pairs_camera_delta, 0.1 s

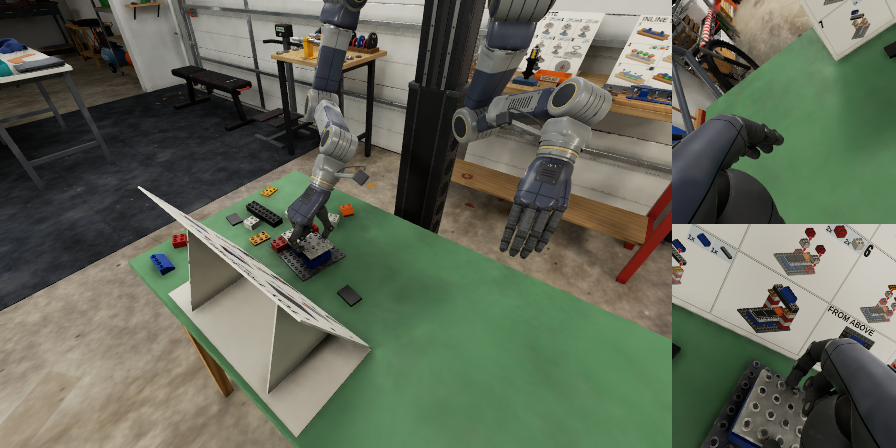R -54 47 755, 9 82 56, -77 41 -49, 35, tips 16 13 113, 16 81 114, 6 45 64, -10 43 57, -22 41 52. L 341 10 605, 2 77 63, 56 -53 63, 96, tips 15 12 123, 21 -106 124, 4 -106 125, -13 -107 122, -28 -104 102. Base. Camera 563, -2 -77 -63

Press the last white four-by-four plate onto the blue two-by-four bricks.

R: position x=-2 y=+4 z=+3 rotation rx=+0.0 ry=+0.0 rz=-0.1 grip=-15 thumb thumb_x=+2 thumb_y=+25 thumb_z=-6 index index_x=+3 index_y=-24 index_z=-8 middle middle_x=+0 middle_y=+0 middle_z=+0 ring ring_x=+0 ring_y=+0 ring_z=+0 little little_x=+1 little_y=+0 little_z=+1 | L: position x=+0 y=+0 z=+0 | base forward=+0 left=+0 turn_left=+0.0
